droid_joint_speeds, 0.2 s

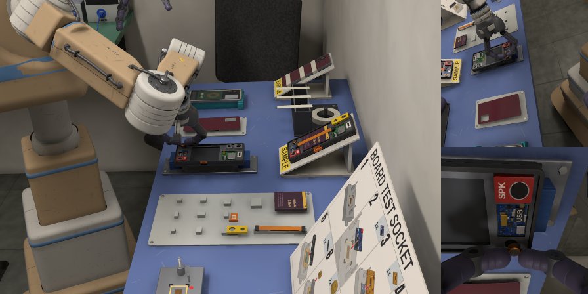R joints 48 53 -66 123 -70 -22 -10, 297 -205 47, 11 36 -93, -92 40 5, 6, tips 0 -12 130, 0 11 131. L joints 73 39 -47 126 -76 18 144, 297 66 301, -10 -74 -67, -83 43 -35, 126, tips 0 75 146, 0 -74 147. Torso joints 585. Base. Camera -22 -1456 800, 27 81 -51, 93 -35 -6

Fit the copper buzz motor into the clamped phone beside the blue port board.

[0.02, -0.02, 0.00, -0.01, -0.02, 0.00, -0.01, 1.00, 0.000, 0.000, 0.000, 0.000, 0.000, 0.000, 0.00, 0.00, 0.00, 0.00, 0.00, 0.00, 0.00, 0.00, 0.000, 0.000, 0.000, 0.000, 0.000, 0.000, 0.000, 0.000, 0.000, 0.00]
